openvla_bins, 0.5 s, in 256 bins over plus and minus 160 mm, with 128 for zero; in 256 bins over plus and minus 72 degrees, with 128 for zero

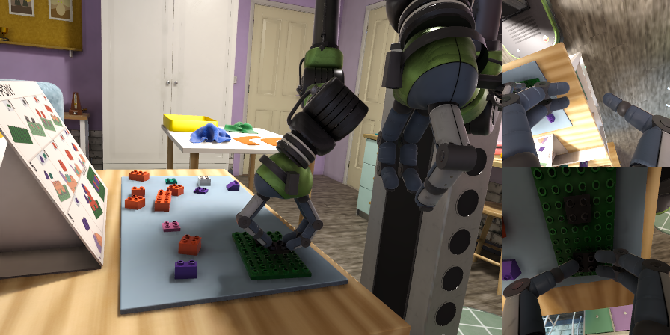R 41 128 569, -8 97 21, 97 2 24, 21, tips 0 -18 129, 12 20 131, -12 20 131. L 153 30 339, -8 98 20, -7 20 -98, 44, tips 0 31 130, 12 -30 131, -12 -30 131. Base. Camera 278, 7 -98 -21

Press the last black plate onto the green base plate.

127 134 131 128 128 128 13 128 128 128 128 128 128 128 128 128 128 128 128 128 128 128 87 128 128 128 128 128 128 128 128 128 128 128 128
